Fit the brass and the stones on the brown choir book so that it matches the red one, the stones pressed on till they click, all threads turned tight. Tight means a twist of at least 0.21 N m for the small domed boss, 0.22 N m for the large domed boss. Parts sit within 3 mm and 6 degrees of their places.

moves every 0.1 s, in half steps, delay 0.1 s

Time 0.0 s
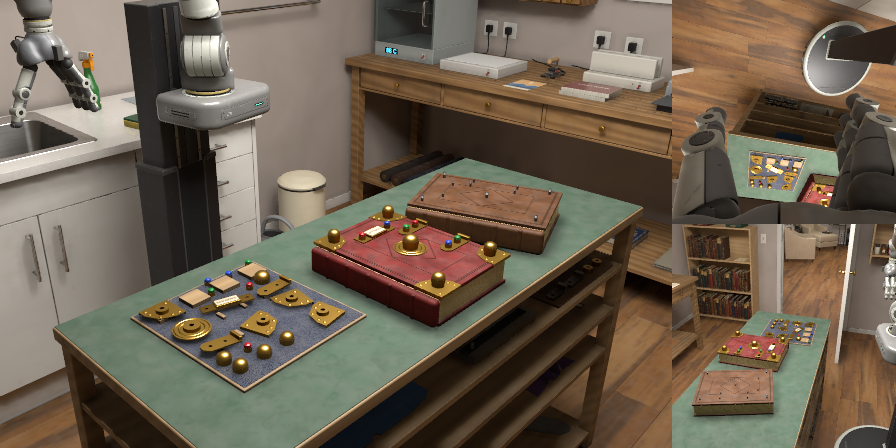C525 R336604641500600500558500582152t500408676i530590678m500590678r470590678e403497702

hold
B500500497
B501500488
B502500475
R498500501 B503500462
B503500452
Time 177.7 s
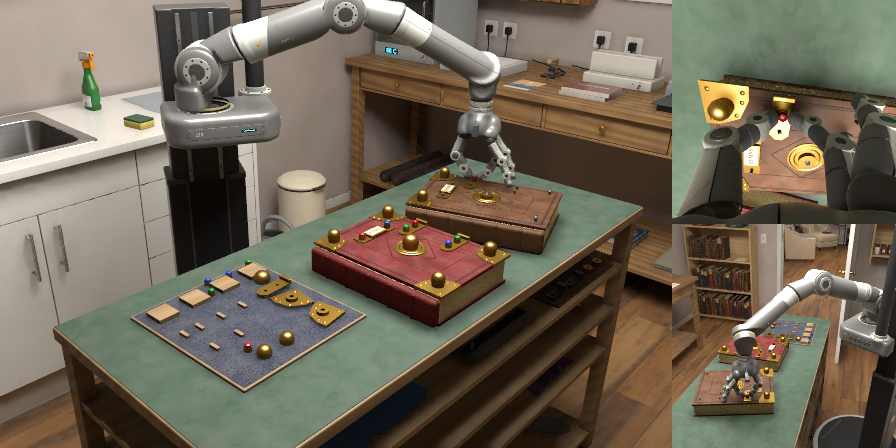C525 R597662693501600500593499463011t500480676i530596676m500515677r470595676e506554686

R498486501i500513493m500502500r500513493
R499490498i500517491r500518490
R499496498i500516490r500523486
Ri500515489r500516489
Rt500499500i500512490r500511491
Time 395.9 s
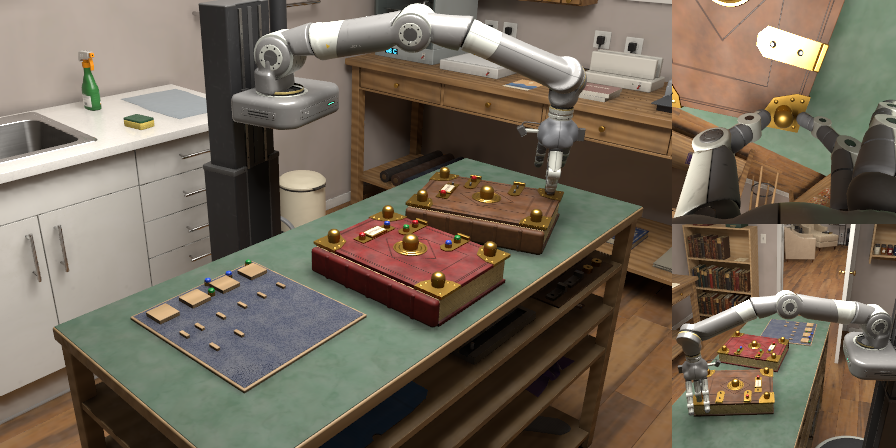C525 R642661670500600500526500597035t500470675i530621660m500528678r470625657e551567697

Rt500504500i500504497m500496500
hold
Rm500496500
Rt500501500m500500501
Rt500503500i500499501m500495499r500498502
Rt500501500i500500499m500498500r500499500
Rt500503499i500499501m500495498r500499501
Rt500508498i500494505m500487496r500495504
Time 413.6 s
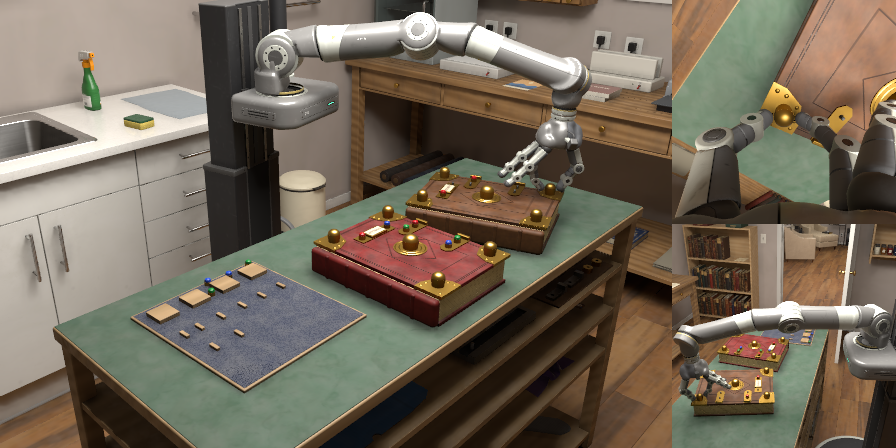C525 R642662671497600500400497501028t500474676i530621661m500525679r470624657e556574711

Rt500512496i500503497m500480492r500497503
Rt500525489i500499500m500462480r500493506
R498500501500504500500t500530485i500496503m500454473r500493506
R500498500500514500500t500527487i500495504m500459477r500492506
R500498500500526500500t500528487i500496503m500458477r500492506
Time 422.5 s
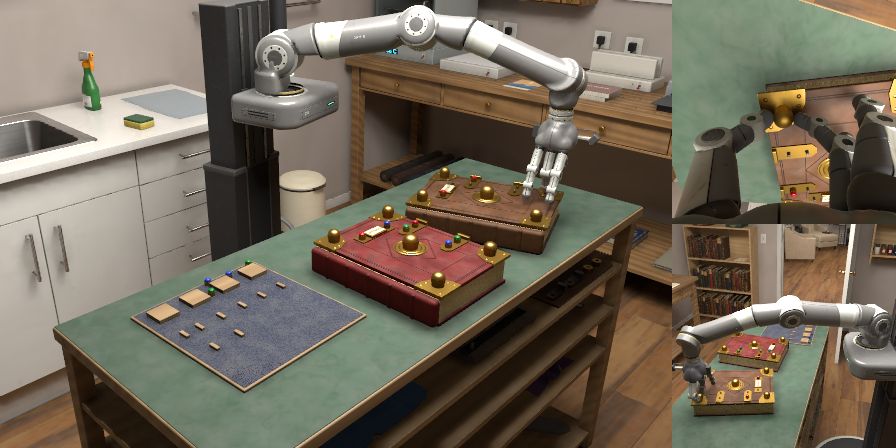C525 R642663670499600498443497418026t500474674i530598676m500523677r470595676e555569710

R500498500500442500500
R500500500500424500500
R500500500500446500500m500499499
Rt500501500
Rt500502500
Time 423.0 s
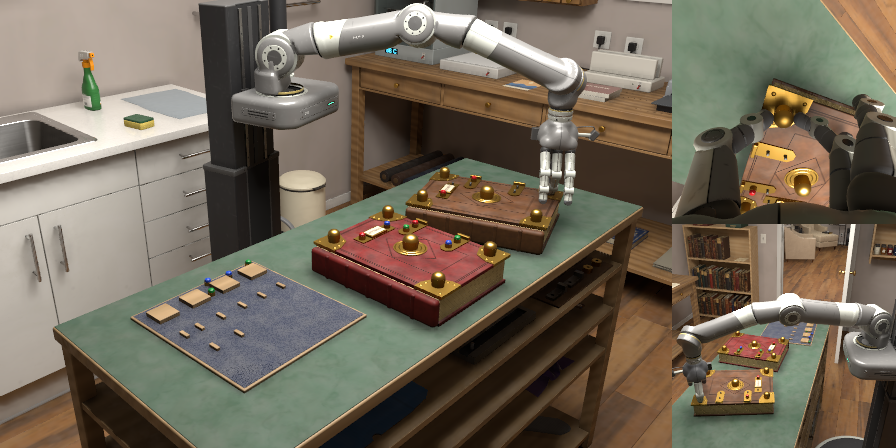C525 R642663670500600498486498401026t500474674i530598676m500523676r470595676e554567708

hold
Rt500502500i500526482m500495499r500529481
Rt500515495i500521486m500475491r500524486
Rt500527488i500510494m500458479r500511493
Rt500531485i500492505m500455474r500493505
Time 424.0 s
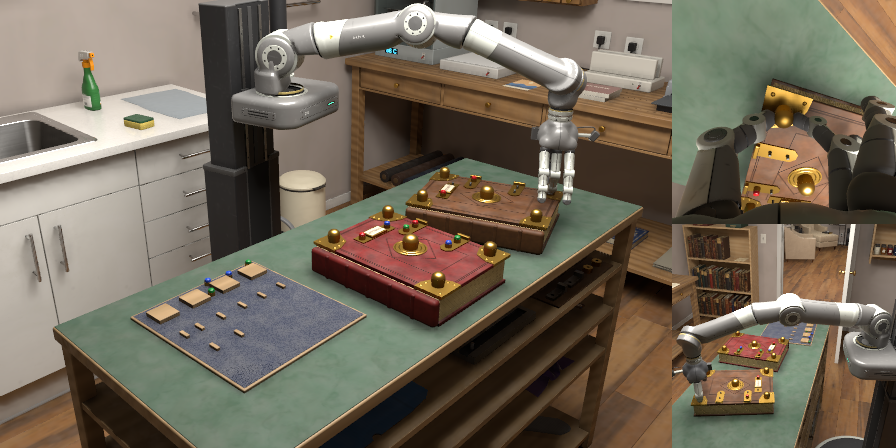C525 R642663670499600498477498403020t500477674i530604672m500520676r470606671e555568709

R500498500499524498500t500531485i500494503m500454473r500500499
Rr500502499
Rr500499500
Ri500497501
Rr500499500
Rr500497501
Rr500496502
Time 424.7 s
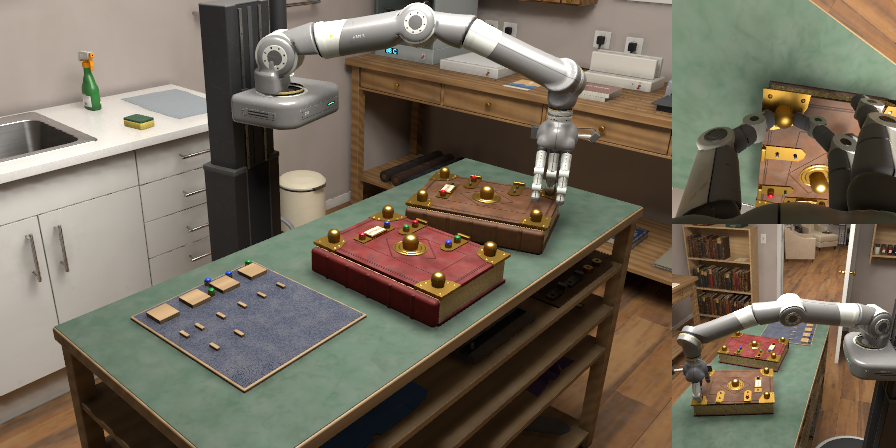C525 R642663670500600497465498406020t500477674i530595676m500521676r470602673e555567709

R500496500
Rr500496502
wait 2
Rt500516494m500474489
Rt500501500m500499500r500501499
Rt500499500m500501500
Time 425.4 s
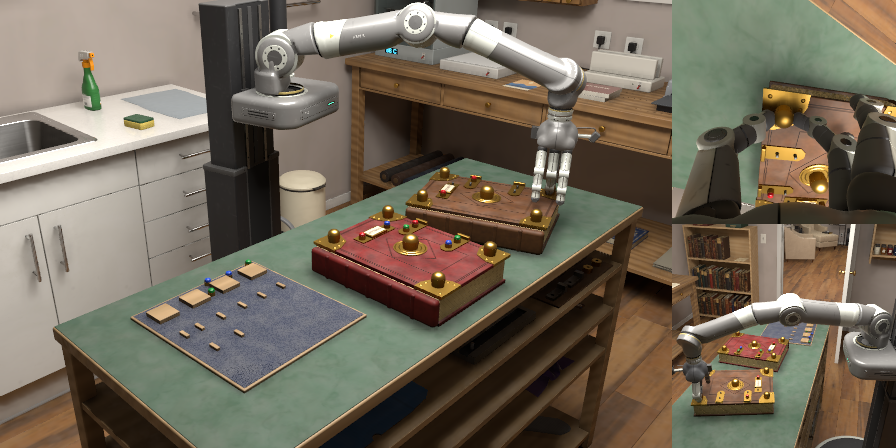C525 R642663670500600497465498406021t500477674i530594676m500521676r470596676e555567709

Rt500498500m500502500
Rt500498499r500501500
hold
Rm500500499
hold
R497488499
R496466499
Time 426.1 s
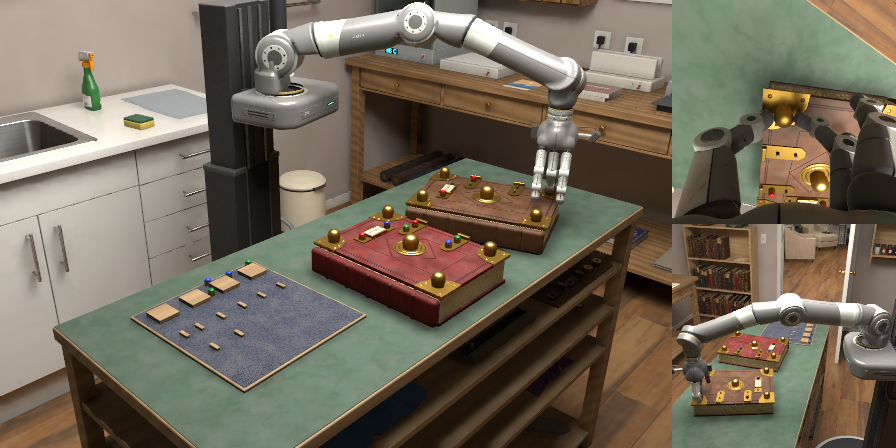C525 R642662670500600497464498407027t500474674i530594676m500524676r470598675e555567709

R480448490500496500500t500499501i500509496m500501501r500508496
R450444480500488500500t500498502i500519490m500503502r500516490
R425454468501484502500t500497502i500519489m500504502r500516490
R408470463501480502500t500497501i500515490r500515490
R402488459503478501500i500511491r500513490e448416480
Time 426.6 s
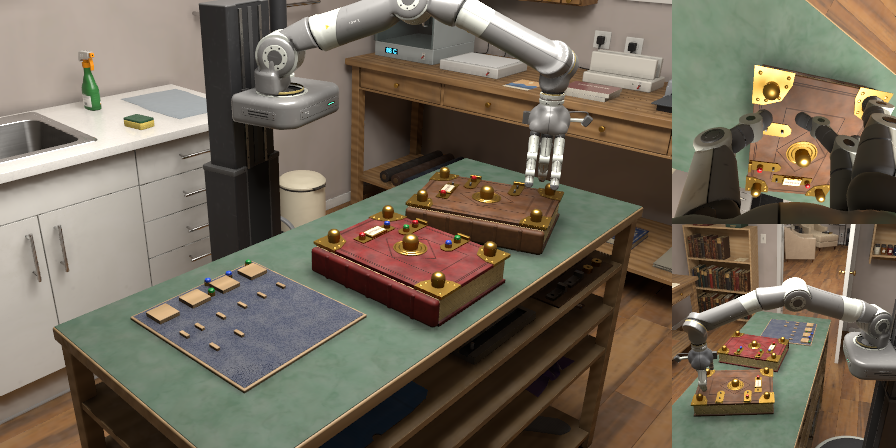C525 R632651666500600497471498404031t500472675i530610668m500526678r470611668e549550710

R400496459503478501500i500510492m500501500e448428474
R398500458501478502500i500507494m500501500r500505495
R400502457500478500500
R400504457500480500500r500502498
R400504457501480502500i500501499
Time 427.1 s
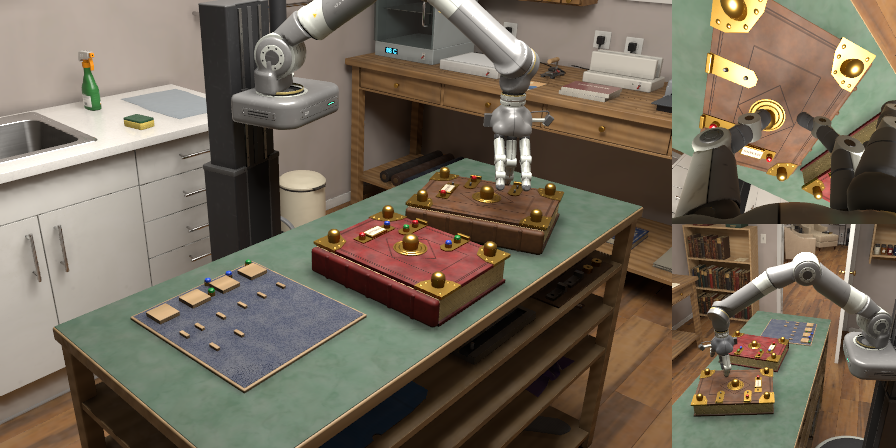C525 R605650655501600498492498400035t500470675i530624658m500528678r470623658e535530704

R400502457501478502500
R400502457501478502500
R398504460501478502500
R400504459501478502500
R400502457501480502500
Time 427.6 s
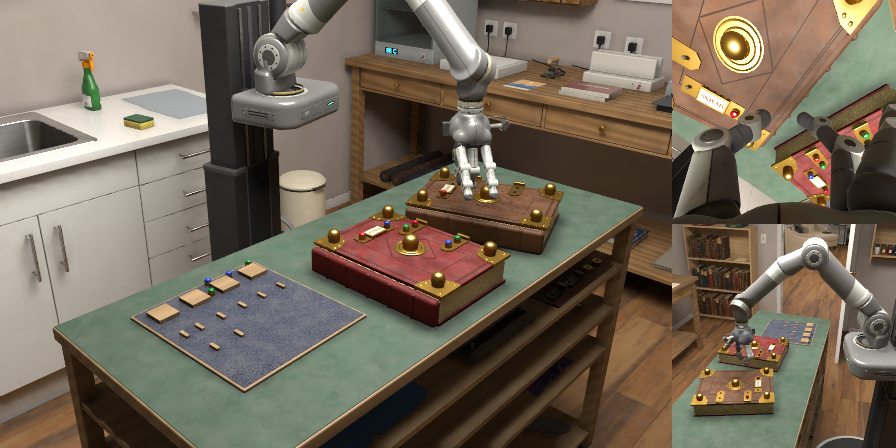C525 R577651643501600499513498401035t500470675i530624657m500528678r470625657e521519697

R400502457501480502500
R400504457500478500500
R400504457500478500500
R400502457501480502500
R400504459501478502500
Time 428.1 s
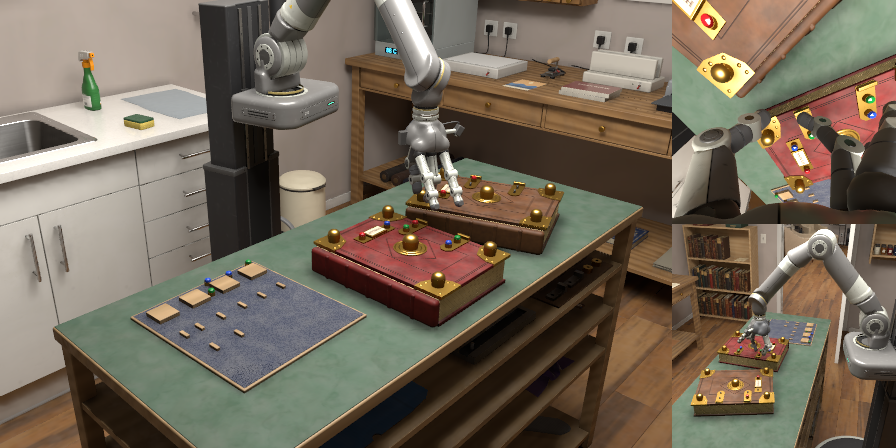C525 R550652632502600499533498406035t500470675i530624657m500528678r470625656e507513690

R400504459501478502500
R400504457501480502500
R400504457500480500500
R402504457500478500500
R400502459501478502500
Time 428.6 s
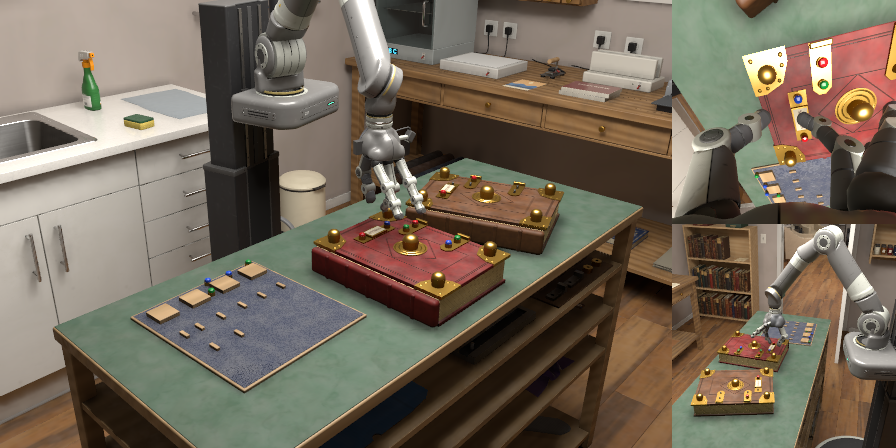C525 R522653620501600499552499415035t500470675i530624657m500528678r470625656e493511682

R400502459501478502500
R400504457500478500500
R400504457500480500500
R400504457500480500500
R400504457501478502500
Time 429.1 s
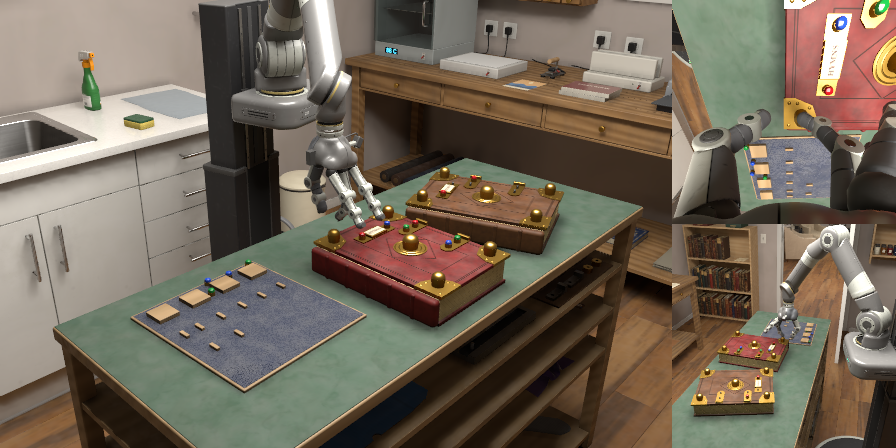C525 R494654609501600500569499428035t500470675i530624657m500528678r470625657e479512675

R400504457501478502500
R400502459500478500500
R400504459498478501500
R400506459498478501500
R404516458500480500500
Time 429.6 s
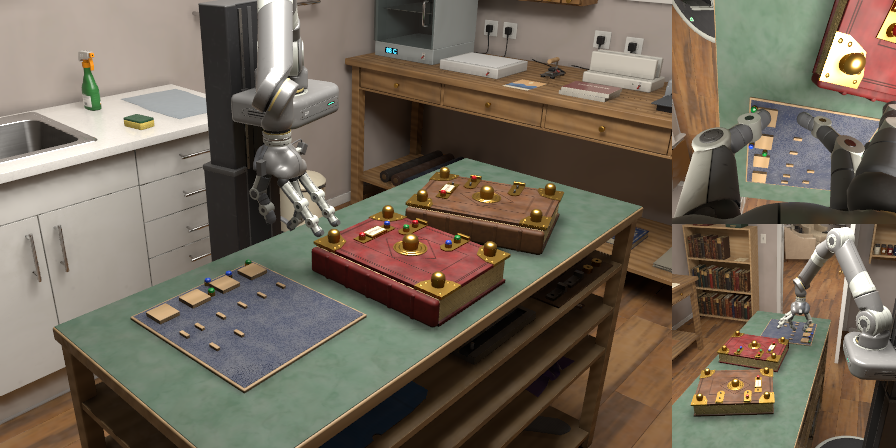C525 R466655597501600501583500444035t500470675i530624657m500528678r470625656e465516668

R404528458501480502500
R415542465499482503500
R436556474498486501500
R460560483498492501500
R480552492498496501500
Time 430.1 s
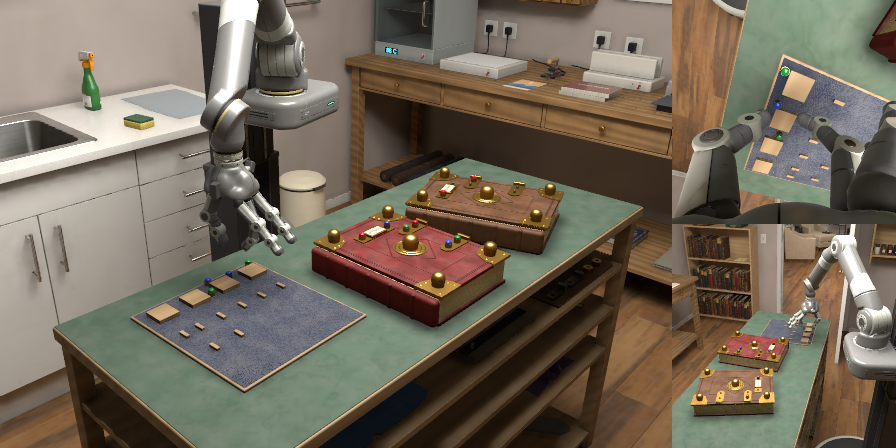C525 R443664588500600501592500460035t500470675i530624657m500528678r470625656e452527658

R495532498
R500512500
hold
hold
R501516502t500504500m500495500
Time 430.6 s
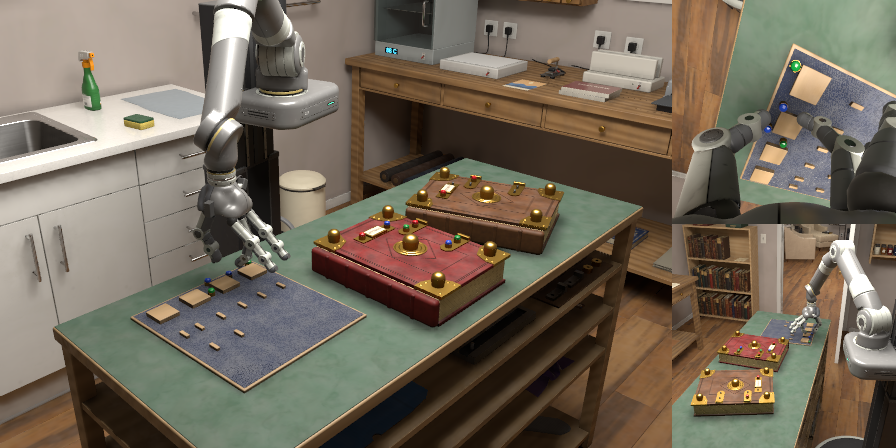C525 R440672586500600500592500462035t500470675i530624657m500528678r470625656e450532654

R501530502
R501532502m500495500
R500526500t500501501m500499500
R501518502t500508498i500498502m500487496r500497503
R500510500t500502500i500501500m500499500r500500501
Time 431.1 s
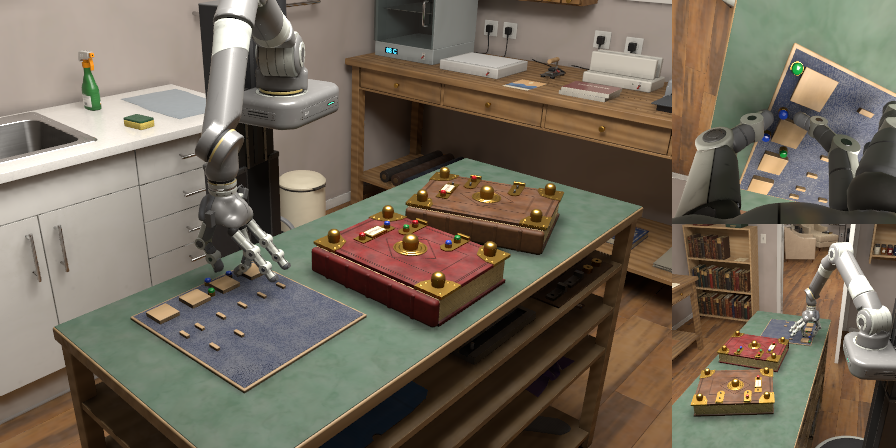C525 R440678587500600501592500461027t500473676i530624657m500523678r470625656e449536652

Rt500508497i500498502m500488496r500498502
Rt500499501i500501499m500505502r500501499
hold
Rr500504496
Rt500502501i500502498m500497501r500503497
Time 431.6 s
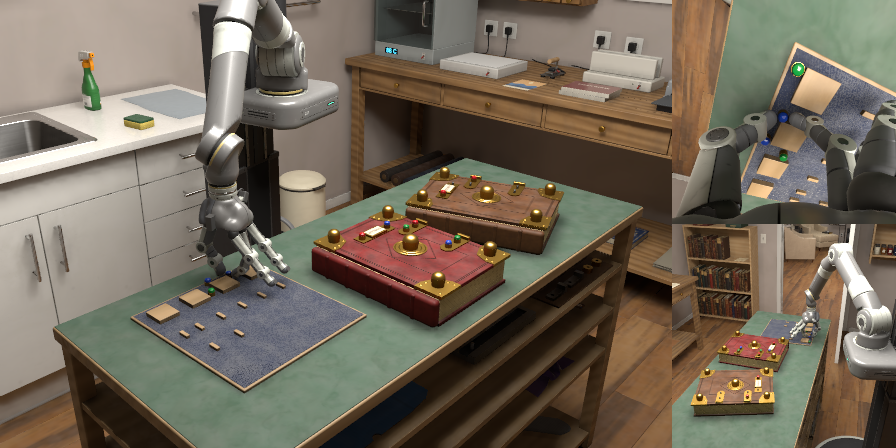C525 R440680587500600500592500461018t500477675i530623659m500519677r470622660e449536651

Rt500504500
Rt500505500m500495500
Rt500505500m500494500
Rt500504500m500494500
Rt500500501m500499500
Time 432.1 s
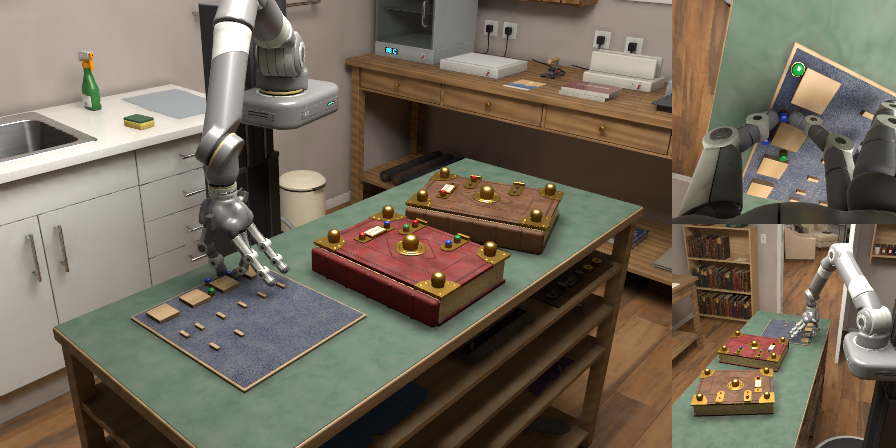C525 R440680587500600500592500461012t500481676i530622659m500516678r470621660e449536651

Rt500506498i500501499m500490496r500502498
Rt500512495i500497502m500481491r500498501
R500500500t500517492i500494505m500475487r500495504
R500490500i500492506r500493505
R500476500t500517493i500494504m500476488r500495504
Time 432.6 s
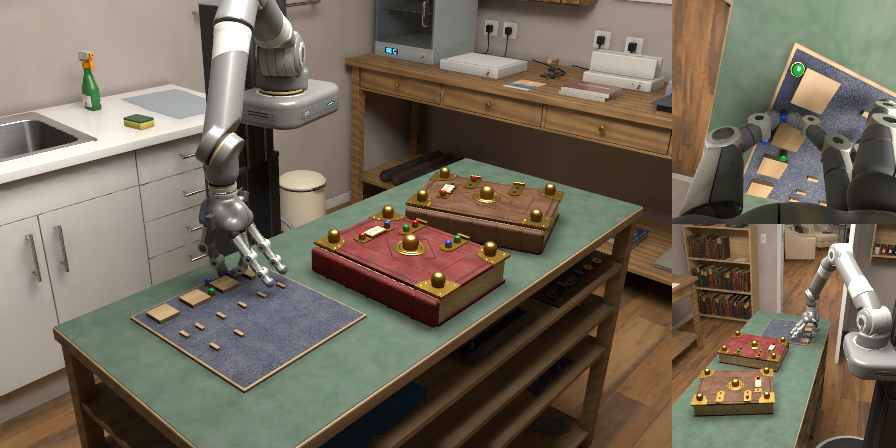C525 R440679587500600500592500461006t500483675i530616664m500512677r470616665e449536651

R503460501i500496503r500497502
R510444505i500499500
R524432513i500501499r500499500
R541426519500502500500
R564434530500506500500i500495503
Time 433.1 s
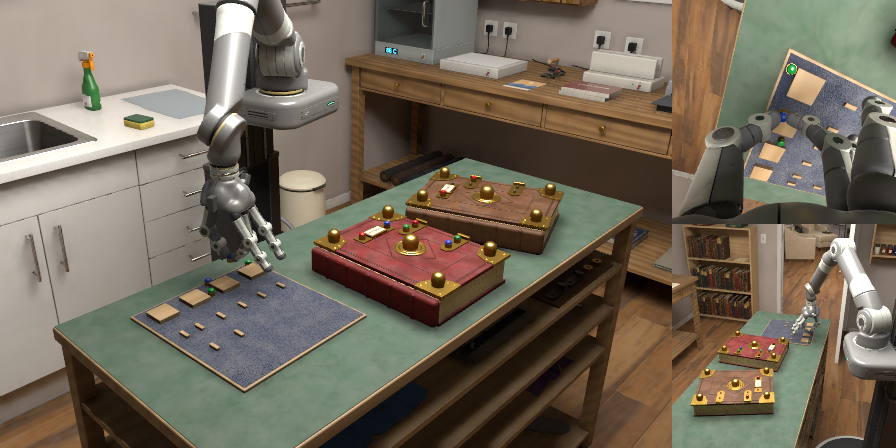C525 R442667588500600500592500461005t500483675i530607670m500512677r470606672e451528657

R582448539502508499500
R593468545502508499500
R598482548502508499500
R600490549502508499500
R600494547500508500500
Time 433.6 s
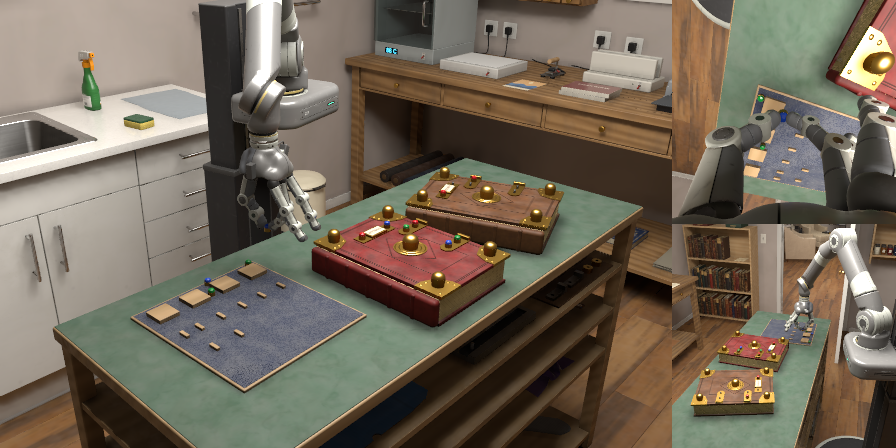C525 R465655598500600500589500455005t500483675i530603673m500512677r470602674e463516668

R600496547500506500500
R600496547502506499500
R600494549502508499500
R599496550502508499500
R600494547500508500500
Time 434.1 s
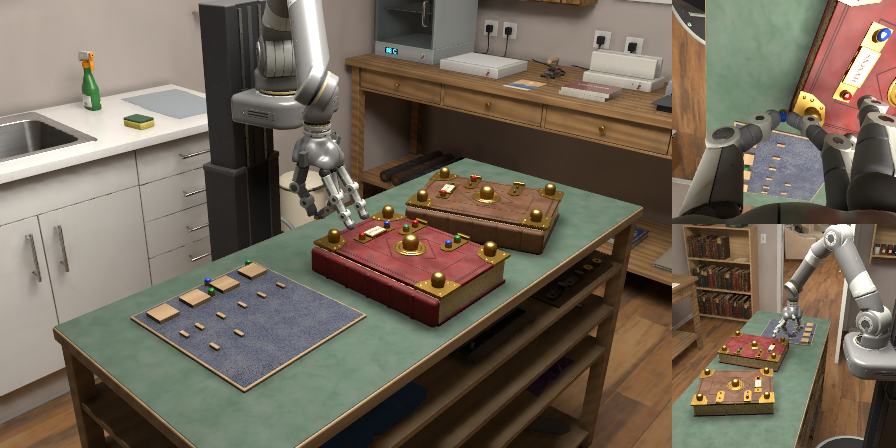C525 R492654611500600500586500449006t500483675i530603673m500512677r470602674e476511676

R600496547500508500500
R600496547502508499500
R599496550502508499500
R598494548499508498500
R600494547499506498500
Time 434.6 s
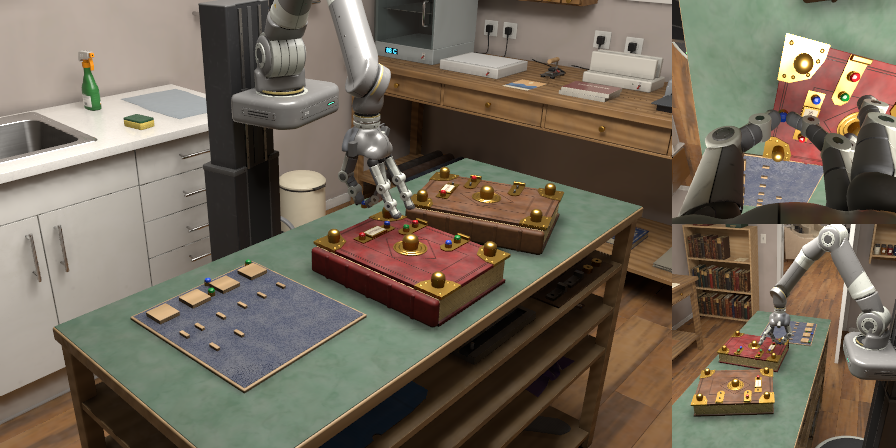C525 R520652625500600501582501442006t500483675i530603673m500512677r470602674e489510683

R600494547500506500500
R600496549500508500500
R599496550502508499500
R599496550501508497500
R600496547499508498500
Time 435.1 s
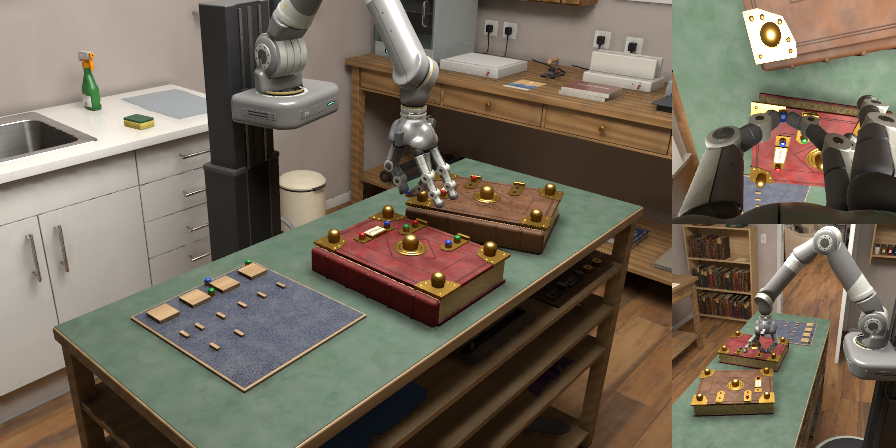C525 R547651638500600500577500436006t500483675i530603673m500512677r470602674e502511689

R600496547500508500500
R600496549500508500500
R600494547499506498500
R598494548499506498500
R598496548499508498500
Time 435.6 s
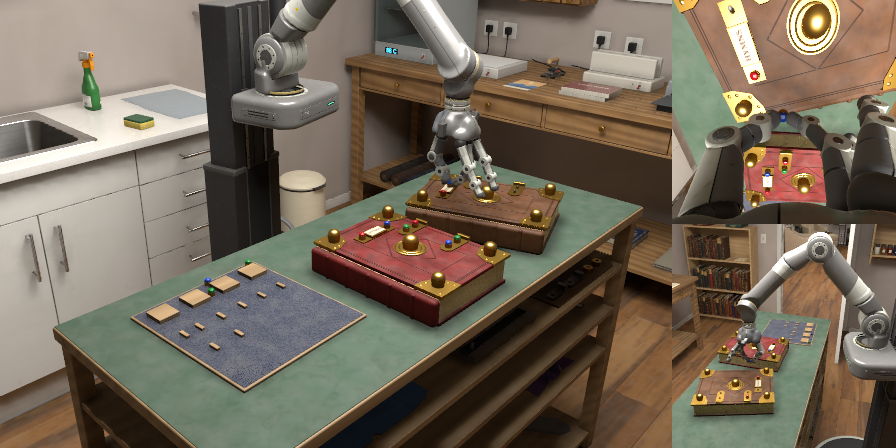C525 R575650651500600500572500431006t500483675i530603673m500512677r470602674e515516695

R600496549500508500500
R600498549500508500500
R598502548499508498500
R595508546501508497500
R587522541501506497500
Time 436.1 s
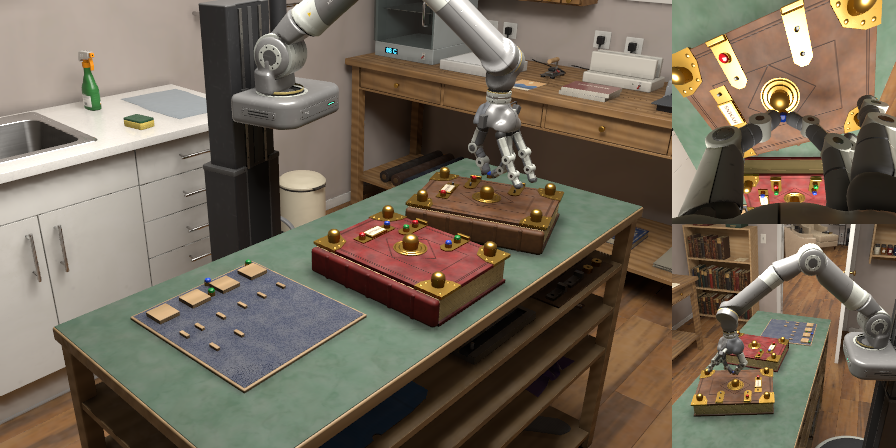C525 R603649664500600500566500425006t500483675i530603673m500512677r470602674e529525701

R574536533499506498500
R546540522
R521536512
R505522502
R500506500
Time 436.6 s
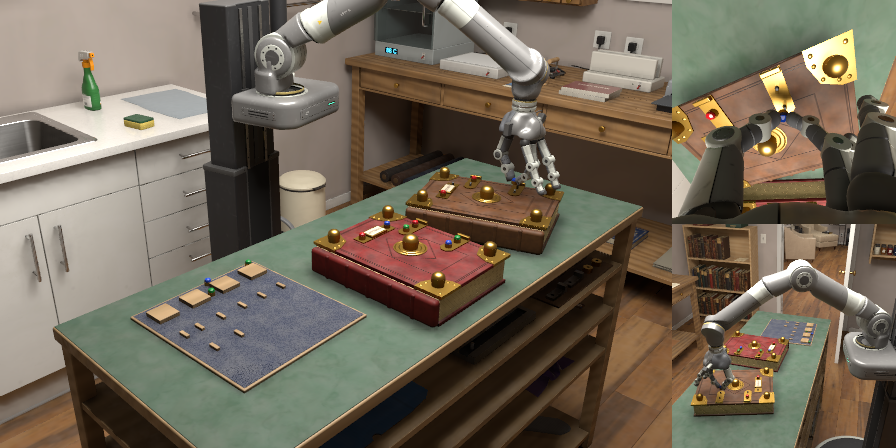C525 R619658672500600500563500422006t500483675i530603673m500512677r470602674e541538704

hold
hold
R501506497
R504510494
R502514495
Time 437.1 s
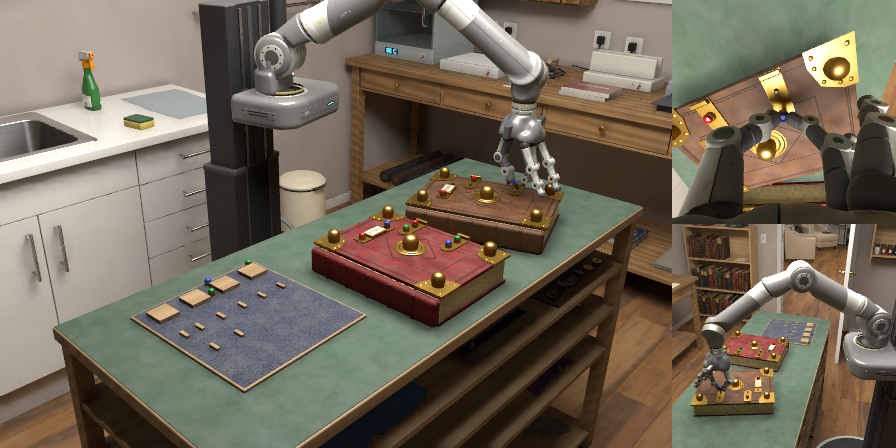C525 R619659672501600500563499422006t500483675i530603673m500512677r470602674e541539704

R499514498
R498512501
R500510500
hold
R500502500
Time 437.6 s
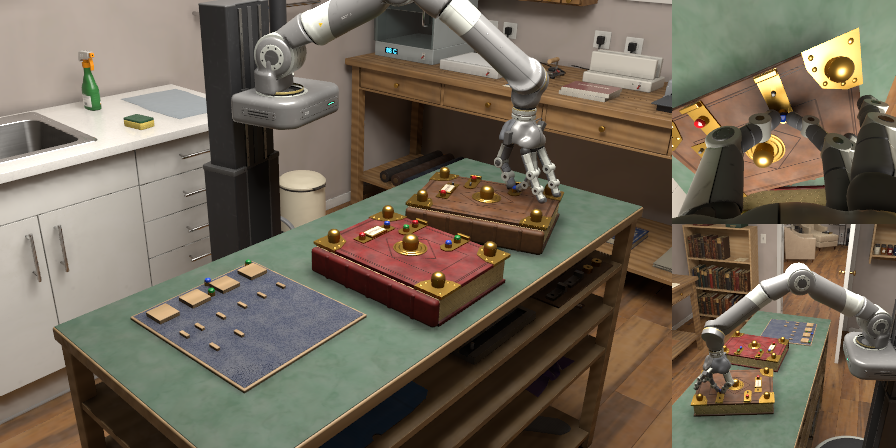C525 R620663672501600500563500423005t500483675i530603673m500512677r470602674e542541703

Rt500517492i500498501m500477489
hold
R500500500501502502500
hold
R500500500500500500500t500508497m500488495r500503498
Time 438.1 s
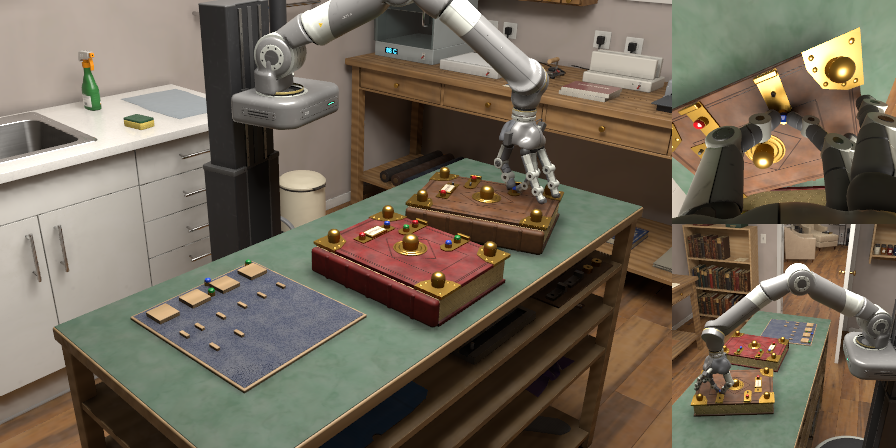C525 R620663672500600500563500422005t500484675i530601674m500513677r470602674e542541703

Rt500499500m500499500r500501500
Rt500498500m500501500
Rt500498500m500502500
hold
Rt500499500i500502499m500502500
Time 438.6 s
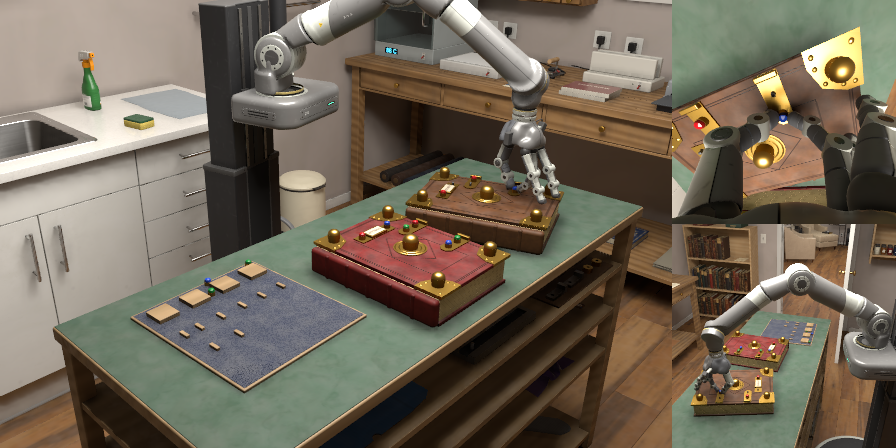C525 R620663672500600500563500422010t500481675i530601674m500515678r470602674e542541703

Ri500505497m500502500r500504498
R500498500
R500494500i500503498
R500490500t500501500i500507495r500507495
R500488500t500500501i500512491r500512492
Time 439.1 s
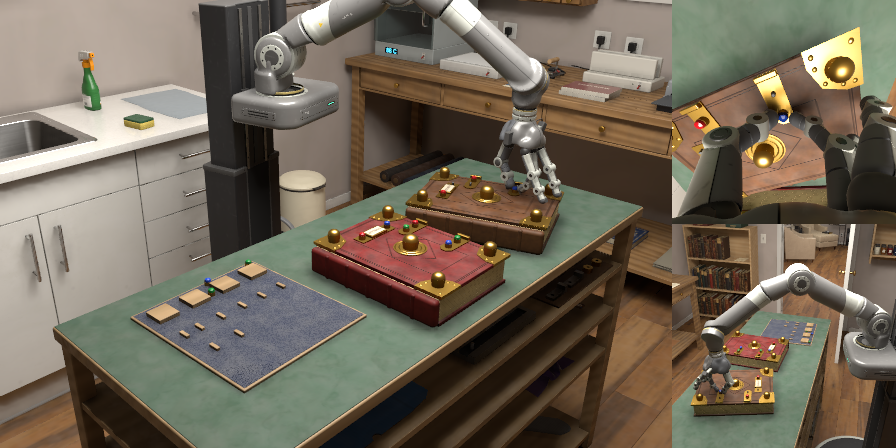C525 R620662672500600500563500422013t500480676i530605671m500517678r470604673e542541703

R500486500t500499500i500514490m500501500r500510493
R499488498t500499500i500512491r500514489
Ri500508494
R500500500i500505496r500508494
hold
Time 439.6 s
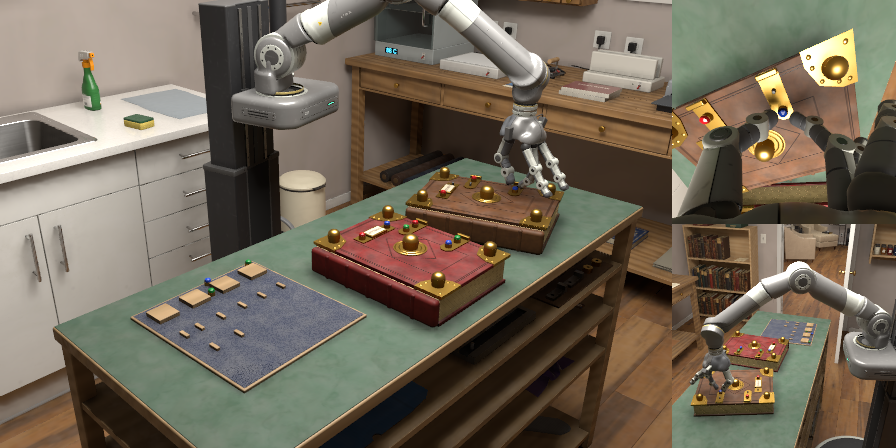C525 R620659671500600500563500422015t500480676i530622659m500518678r470616665e541539704

Rr500505496
Rr500505495
Rr500504496
Rr500504497
R500502500r500503497
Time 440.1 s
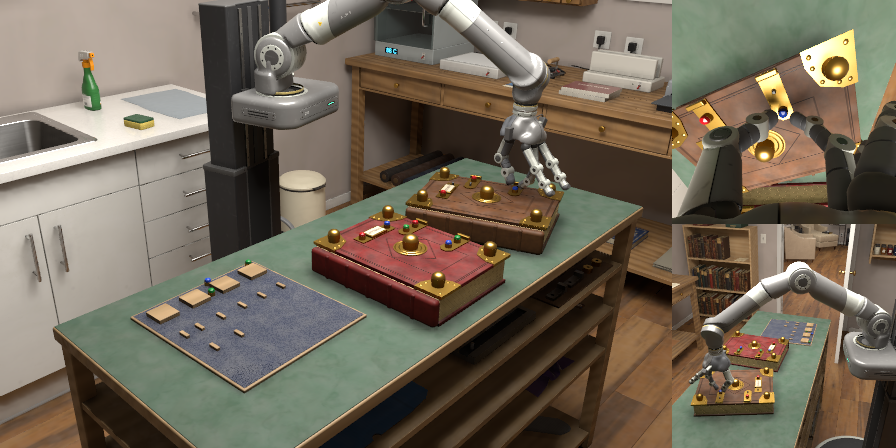C525 R620660672500600500563500422015t500480676i530625657m500518678r470621661e541539704

Rr500504496
Rr500502498
hold
Rt500504500m500496500
Rt500505500m500495500
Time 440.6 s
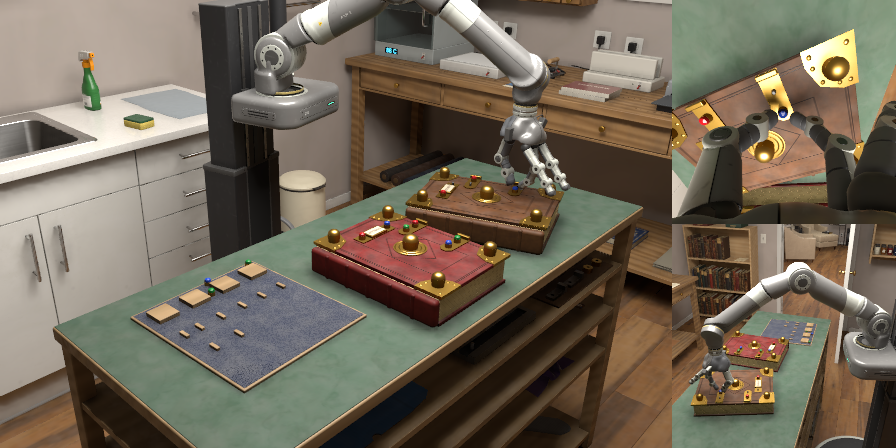C525 R620660672500600500563500422015t500480676i530625657m500518678r470625657e541540704

Rm500495500
Rt500505500m500495500
Rt500505500m500495500
Rt500505500m500495500
Rt500505500m500495500
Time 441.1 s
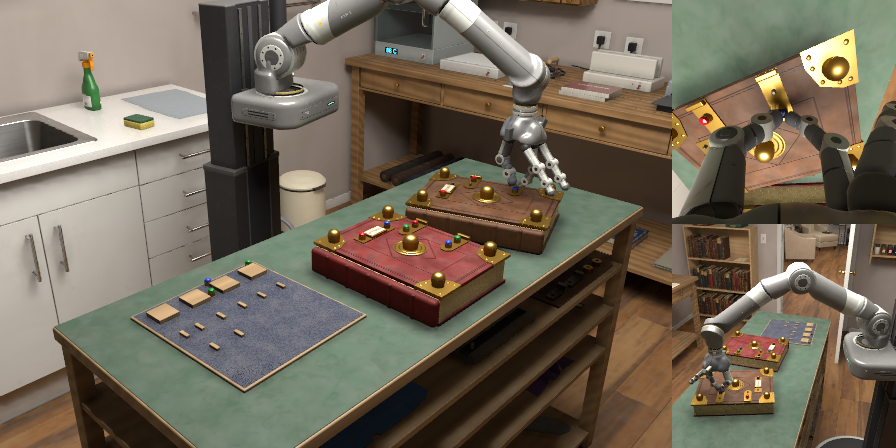C525 R620660672500600500563500422000t500487676i530625657m500510678r470625657e541540704

R500502500t500504499m500494498r500499501
Rt500515493i500497503m500477488r500495505
R500504500t500511495i500491508m500483492r500493506
R500506500t500512495m500481491r500493506
R498512501t500524487i500492507m500464477r500492506
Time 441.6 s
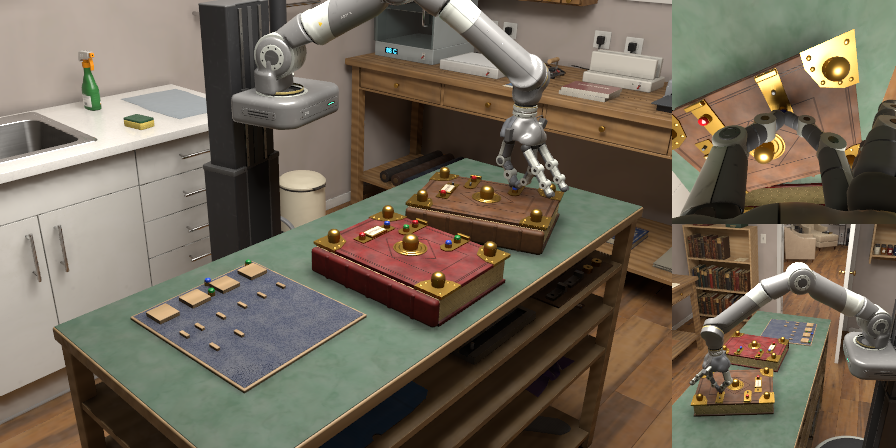C525 R620660672500600500563500422000t500490675i530620662m500507678r470620661e542540704

R498518501t500533479i500493505m500451463r500492506
R498524501501500502500i500493505r500492506
R498528501r500492505
R498532501m500452464r500492505
R498536501i500501499r500494504
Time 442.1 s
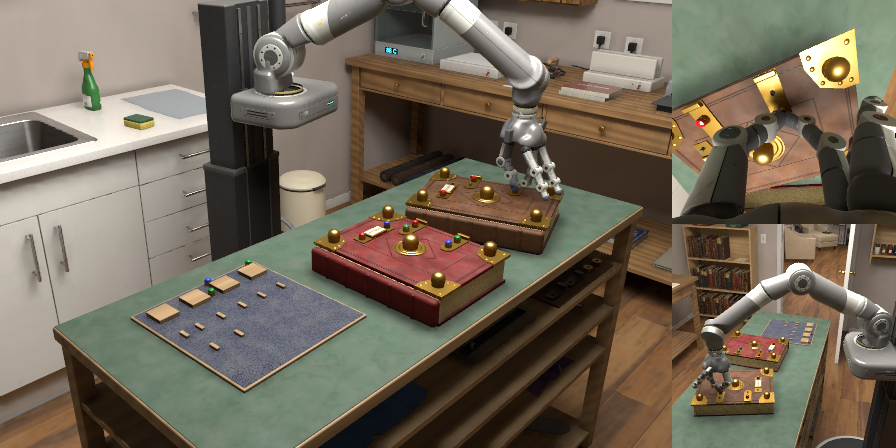C525 R620661671501600500563499422000t500491674i530607671m500507677r470608670e542541703

Rr500493504
Rr500496502
Rr500498501
Rr500498501
Rt500531481i500506496m500453465
R496524501t500521487m500465477r500504497
R496512501t500501497i500512491m500492494r500514491
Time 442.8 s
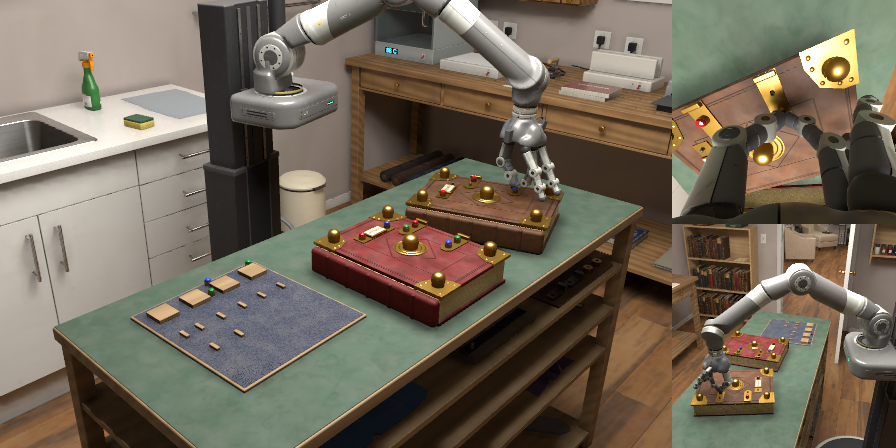C525 R620661671501600500563499422000t500491674i530604673m500507677r470600675e542541703

R498500501t500487501i500519486m500512501r500516490
R496486499t500486502m500515502r500516489
R490466495r500513489
R479452488i500508493r500509492
R454456474
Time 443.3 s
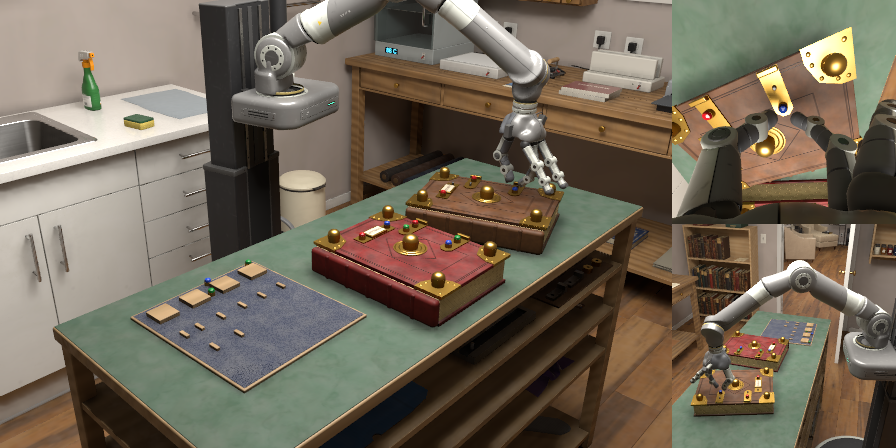C525 R618656671500600500563500422019t500478675i530621660m500520678r470621660e540538704

R431464461500498500500
R412478451
R405490447501498502500t500499500
R404500445501498502500
R406504447501498502500
